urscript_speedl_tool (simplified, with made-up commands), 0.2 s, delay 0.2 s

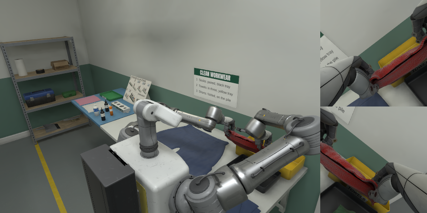R 520 688 992, 14 98 12, 75 -19 63, 9, tips 17 40 133, 25 65 135, 6 66 136, -11 60 131. L 392 687 1151, 14 98 12, -77 18 -61, 10, tips 17 -41 132, 25 -67 135, 7 -68 135, -11 -63 131. Base. Camera 851, -2 38 92, 100 6 0

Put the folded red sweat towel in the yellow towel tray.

right: speedl(in_tool([0.000, 0.000, 0.000, 0.00, 0.00, 0.00]), a=5)
right: rq_move(254)
right: set_thumb([0.000, 0.000, 0.000])
right: set_index([0.000, 0.000, 0.000])
right: set_middle([0.000, 0.000, 0.000])
right: set_ring([0.000, 0.000, 0.000])
left: speedl(in_tool([0.000, 0.000, 0.000, 0.00, 0.00, 0.00]), a=5)
left: rq_move(255)
left: set_thumb([0.000, 0.000, 0.000])
left: set_index([0.000, 0.000, 0.000])
left: set_middle([0.000, 0.000, 0.000])
left: set_ring([0.000, 0.000, 0.000])
set_base([0.009, -0.104, 0.00])
